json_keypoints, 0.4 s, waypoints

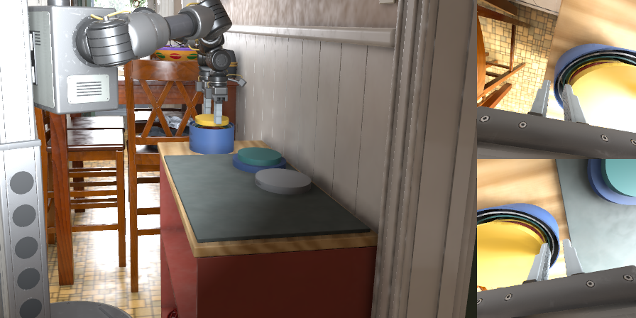R 600 -14 125, 0 -1 -100, -46 -89 1, 22. L 695 174 124, 0 1 -100, -44 -90 -1, 22. Base. Camera -593 -1535 451, 63 74 -23, 77 -64 2
{"right": {"points": [599.8, -12.8, 244.8, 609.4, 4.8, 124.6, 590.3, -32.4, 125.0]}, "left": {"points": [694.9, 173.2, 244.5, 685.5, 155.6, 124.3, 703.9, 192.9, 124.6]}, "base": [0.0, 0.0, 0.000]}

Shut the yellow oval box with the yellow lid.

{"right": {"points": [600.2, -11.8, 243.0, 610.7, 7.7, 123.1, 591.0, -31.0, 122.9]}, "left": {"points": [694.2, 170.8, 241.5, 683.7, 151.4, 121.6, 703.0, 190.2, 121.5]}, "base": [0.1, 0.0, 0.000]}
